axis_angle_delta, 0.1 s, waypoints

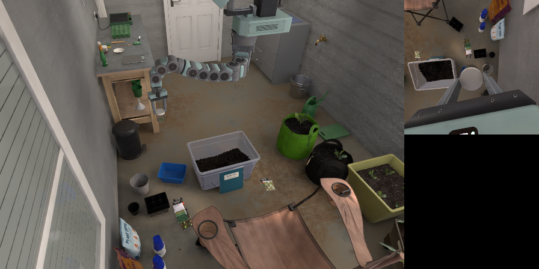R 715 133 1033, 0 0 -100, 98 19 0, 60. Base. Camera 808 1514 2032, -20 -72 -66, -96 27 0

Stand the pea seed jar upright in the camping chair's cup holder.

position: 0.0 0.0 0.0; gripper: 5.0
base: -1.0 5.5 0.0
